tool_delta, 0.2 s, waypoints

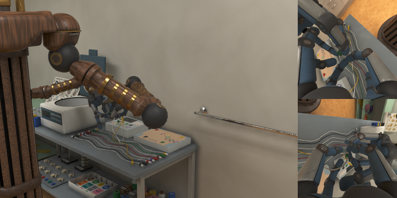R -230 525 1798, -52 70 49, 13 -50 86, 45, tips 0 -32 179, 32 0 179, 0 32 179, -32 0 179. L -249 554 1818, 52 70 -48, -68 0 -73, 0, tips 0 7 163, 116 0 177, 0 -8 163, -116 0 177. Base. Camera 755, 0 24 97, 100 1 0

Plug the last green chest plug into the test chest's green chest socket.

R500500500500500500493t500506500i495500500m500496500r505500500 L500500500500500500501t500482483i499500500m500527473r500500500 B500500500
